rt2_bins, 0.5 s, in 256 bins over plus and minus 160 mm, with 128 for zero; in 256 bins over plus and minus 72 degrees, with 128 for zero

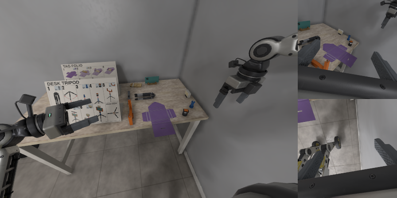R 338 -422 1051, 0 0 -100, 0 -100 0, 110. L 420 130 1064, 37 -92 -13, -92 -38 7, 110. Base. Head -14 41. Camera 122 -20 1338, 73 -18 -66, -24 -97 0

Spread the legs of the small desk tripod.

0 128 128 128 128 128 128 0 128 128 128 128 128 128 0 130 128 132 128 128
